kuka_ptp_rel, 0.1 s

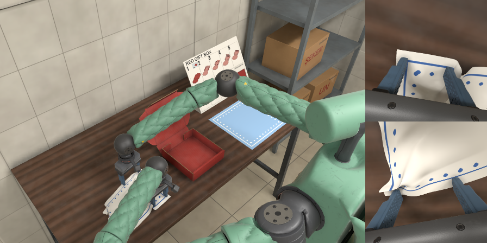R joints 94 -5 -111 73 -80 71 -111, 765 292 13, 0 0 -100, -12 99 0, 80. L joints 72 64 -86 128 76 -85 66, 582 279 13, 0 0 -100, -2 100 0, 59. Torso joints 608. Base. Camera -81 777 1214, 53 -51 -68, -70 -72 0

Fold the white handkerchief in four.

R: PTP_REL {A1 -0.09, A2 0.03, A3 0.06, A4 -0.34, A5 -0.03, A6 -0.11, A7 -0.16}
